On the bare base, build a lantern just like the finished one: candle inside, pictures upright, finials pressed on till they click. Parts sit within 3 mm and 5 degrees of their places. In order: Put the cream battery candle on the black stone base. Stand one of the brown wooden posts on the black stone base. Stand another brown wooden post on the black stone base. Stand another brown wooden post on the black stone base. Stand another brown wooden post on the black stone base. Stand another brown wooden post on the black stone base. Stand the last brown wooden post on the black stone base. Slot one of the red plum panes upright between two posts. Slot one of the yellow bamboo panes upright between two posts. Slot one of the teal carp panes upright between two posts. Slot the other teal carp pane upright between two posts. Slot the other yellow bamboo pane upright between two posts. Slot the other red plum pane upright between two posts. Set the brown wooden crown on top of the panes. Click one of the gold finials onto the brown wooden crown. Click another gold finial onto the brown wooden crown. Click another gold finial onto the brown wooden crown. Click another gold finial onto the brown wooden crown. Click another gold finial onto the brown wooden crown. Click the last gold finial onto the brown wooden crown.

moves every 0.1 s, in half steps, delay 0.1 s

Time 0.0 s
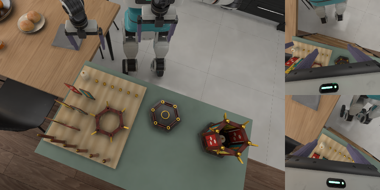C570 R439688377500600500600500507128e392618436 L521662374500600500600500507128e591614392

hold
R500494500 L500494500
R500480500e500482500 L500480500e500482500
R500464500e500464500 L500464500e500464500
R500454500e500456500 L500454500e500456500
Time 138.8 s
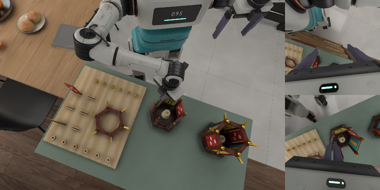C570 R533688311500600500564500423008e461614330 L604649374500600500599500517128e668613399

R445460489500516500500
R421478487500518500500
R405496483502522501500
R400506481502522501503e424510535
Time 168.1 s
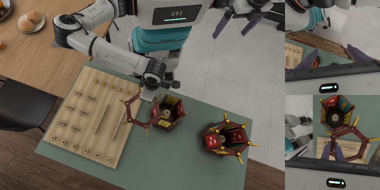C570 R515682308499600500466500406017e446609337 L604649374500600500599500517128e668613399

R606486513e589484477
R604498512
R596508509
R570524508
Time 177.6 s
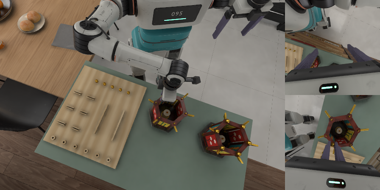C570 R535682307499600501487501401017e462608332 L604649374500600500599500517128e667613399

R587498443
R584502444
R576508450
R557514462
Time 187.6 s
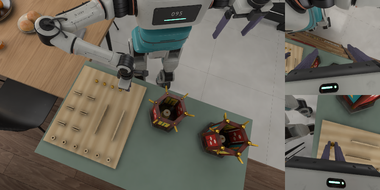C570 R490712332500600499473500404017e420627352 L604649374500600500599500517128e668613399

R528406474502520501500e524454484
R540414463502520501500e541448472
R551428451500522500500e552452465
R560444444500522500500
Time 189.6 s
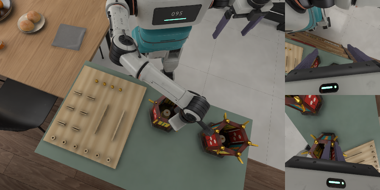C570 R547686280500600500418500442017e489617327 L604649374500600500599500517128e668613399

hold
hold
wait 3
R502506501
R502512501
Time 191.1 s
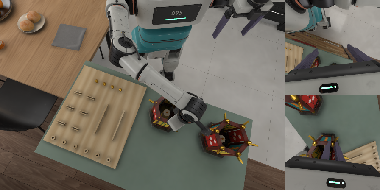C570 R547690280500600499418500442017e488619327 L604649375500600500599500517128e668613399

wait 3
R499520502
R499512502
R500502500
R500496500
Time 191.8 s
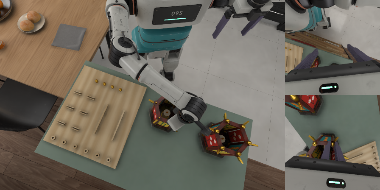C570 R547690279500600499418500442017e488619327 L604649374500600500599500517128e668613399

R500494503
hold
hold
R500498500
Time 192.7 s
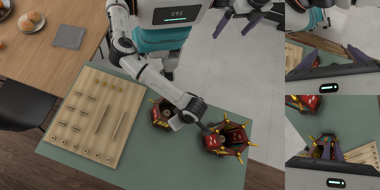C570 R547690280500600500418500442017e488619327 L604649374500600500599500517128e668613399

hold
hold
hold
hold
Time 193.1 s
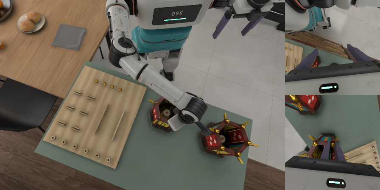C570 R547690280500600500418500443031e488619327 L604649374500600500599500517128e668613399

hold
hold
hold
hold
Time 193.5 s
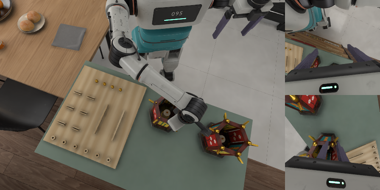C570 R547690280500600500418500443034e488619327 L604649374500600500599500517128e668613399

R500488500500498500500
R497474503
R488462511500494500500
R473458522500488500500
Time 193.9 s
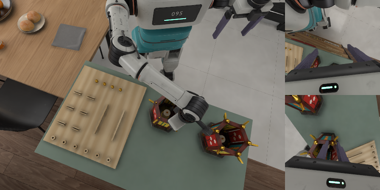C570 R547688280500600500418500442034e488618327 L604649374500600500599500517128e668613399

R450466541500484500500
R430478558500482500503
R421490566502482501500e396472521
R419498568503480500500
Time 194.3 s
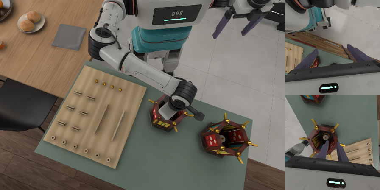C570 R534680290500600499427499432036e473611329 L604649374500600500599500517128e668613399

R418504569503480500500
R417506568503480500500
R418508569502480501500
R418508569502480501500
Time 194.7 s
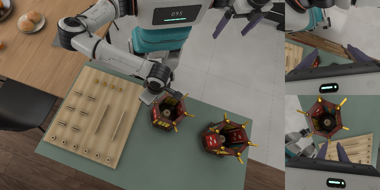C570 R516681305501600499438500422037e450609335 L604649374500600500599500517128e668613399

R418510569502480501500
R418512569504478501503e417518555
R419518568504478501500e422524559
R422526565502480501500e426534563
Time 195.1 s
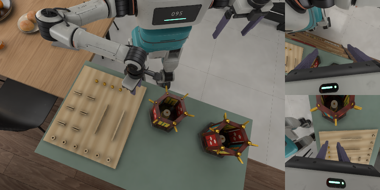C570 R498683320501600499451500413037e430613347 L604649374500600500599500517128e668613399

R426544560502480501500
R434560554502480501500
R448578544502480501500
R461590532502480501500
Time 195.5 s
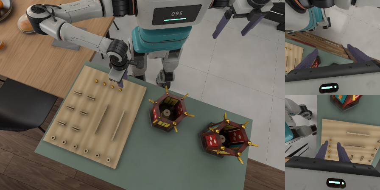C570 R483694333501600499466499406040e414623361 L604649374500600500599500517128e668613399

R476598521502480501500
R487600512502480501500
R493590505500482500500e508516488
R499576502500486500503
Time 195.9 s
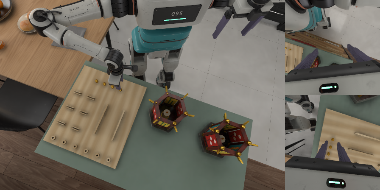C570 R478716337500600501481501402040e410632366 L604649374500600500599500517128e668613399

R500550500500492500500
R500528500
R500512500
hold
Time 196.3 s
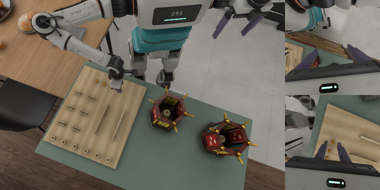C570 R478726337500600501486501401043e412634363 L604649374500600500599500517128e668613399

hold
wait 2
R500506497497498500500
R500514497497496500490
R500526497500498500500
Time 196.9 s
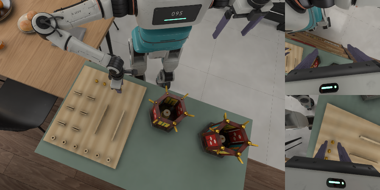C570 R478726337500600500486500401043e412634363 L604649374500600500599500517128e668613399

R500534497500500500487
R500528500
R500518500e497514500
hold
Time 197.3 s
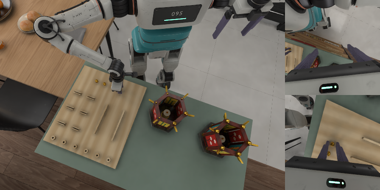C570 R478732336500600500487500401030e413636360 L604649374500600500599500517128e668613399

hold
hold
R500500500500500500470
hold
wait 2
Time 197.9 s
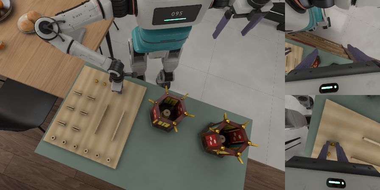C570 R478733336500600499487499401030e413637361 L604649374500600500599500517128e668613399

hold
hold
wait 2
R500488500
R501470498500498500500
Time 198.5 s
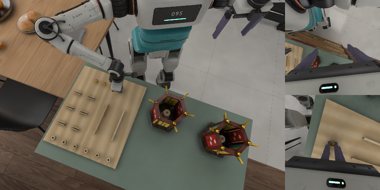C570 R478733336500600499487499401017e413637361 L604649374500600500599500517128e668613399

R504442498500496500500
R507418498500492500500
R518406495502490501500
R529402491502490501500
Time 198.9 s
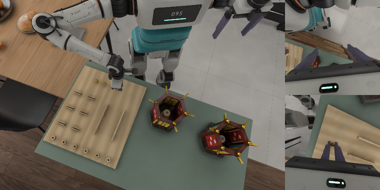C570 R478721336500600499490499400017e411635364 L604649374500600500599500517128e668613399

R546406484502488501500e531454458
R561414479502488501500e545448443
R576426474500490500500e561448434
R586440472501490498500e572452433
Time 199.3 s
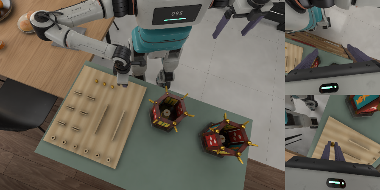C570 R488701333499600499499499400017e417625356 L604649374500600500599500517128e668613399

R593452470501488498500e585456434
R597462468501488498500e588464439
R598468467498490499500
R600470465498490499500
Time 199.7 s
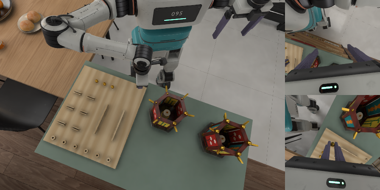C570 R506690327499600500506500400017e435615341 L604649374500600500599500517128e668613399

R600470465498490499500
R598470467500490497500
R600472465500488497500
R600476465498488499500e600486484
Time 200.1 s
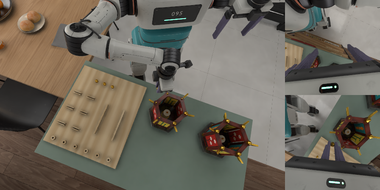C570 R530682319499600501515501401017e457611332 L604649374500600500599500517128e668613399

R598486467498490499500
R592498469498492499500
R566518476498492499500
R539534483497494497500
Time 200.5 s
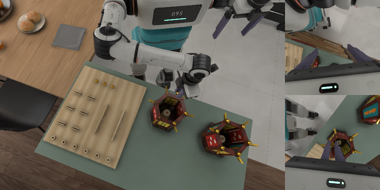C570 R550679313499600501522501402017e480611329 L604649374500600500599500517128e667613399

R516534490497496497500
R503526497
hold
R498504499
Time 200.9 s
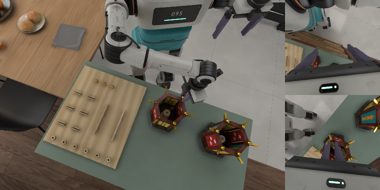C570 R558685310500600500526500403017e485614328 L604649374500600500599500517128e668613399

hold
hold
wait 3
R500504503
R502510504
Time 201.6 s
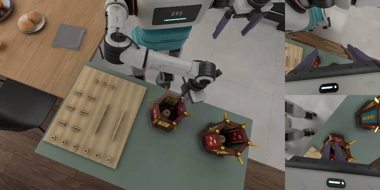C570 R558686310500600500526500403017e484615328 L604649374500600500599500517128e668613399

R500514503
R502516501
R500518500
R500520500
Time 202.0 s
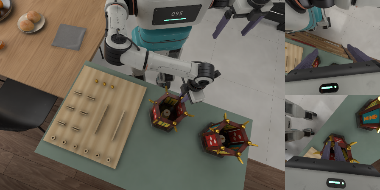C570 R558689310500600500526500403017e485616327 L604649374500600500599500517128e668613399

R500520500
R497526500
R497526500
hold
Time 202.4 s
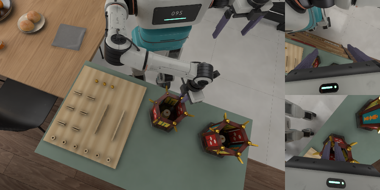C570 R558690310501600499526499403017e484617327 L604649374500600500599500517128e668613399

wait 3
R497518500
R497510500
R498502499
R498494499
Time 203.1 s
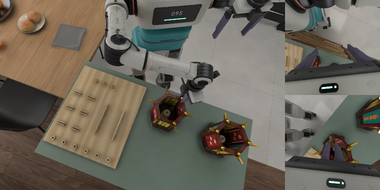C570 R558690310501600500526500403017e484617327 L604649374500600500599500517128e668613399

hold
R500494500
hold
hold
